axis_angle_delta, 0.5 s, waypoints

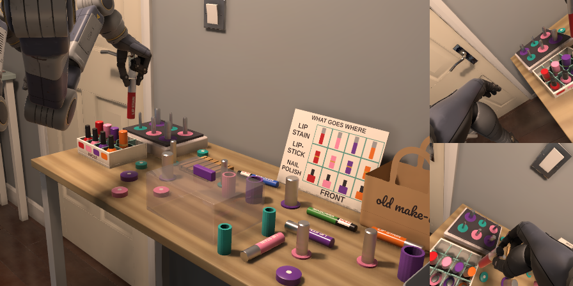R 492 100 229, -1 7 -100, 99 -12 -2, 7, tips 15 32 124, 16 63 126, 7 45 63, -10 43 56, -22 41 51. L 382 379 192, 0 0 -100, -100 0 0, 96, tips 15 12 123, 21 -106 124, 4 -106 125, -13 -107 122, -28 -104 102. Base. Camera -341 -1016 539, 68 65 -33, 70 -72 2

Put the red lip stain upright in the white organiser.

right position: 1.4 12.6 -3.9; rotation: 0.12 -0.15 0.98 16.7; gripper: 0.0; thumb: 0.1 0.9 -0.3; index: 0.1 -0.9 -0.3; middle: 0.0 0.0 0.0; ring: 0.0 0.0 0.0; little: 0.0 0.0 0.0
left position: 0.0 0.0 0.0
